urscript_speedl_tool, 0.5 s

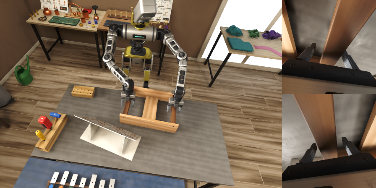R -28 1089 752, -3 96 -26, 99 0 -11, 80. L 350 1090 706, -3 97 -26, 99 0 -12, 80. Base. Camera 1921, 6 78 62, 100 -8 0

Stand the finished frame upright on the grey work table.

speedl(in_tool([0.008, 0.002, -0.170, 0.00, 0.00, 0.00]), a=5) # right
rq_move(70) # right
speedl(in_tool([0.009, -0.002, -0.169, 0.00, 0.00, 0.00]), a=5) # left
rq_move(70) # left
set_base([0.000, 0.000, 0.000])
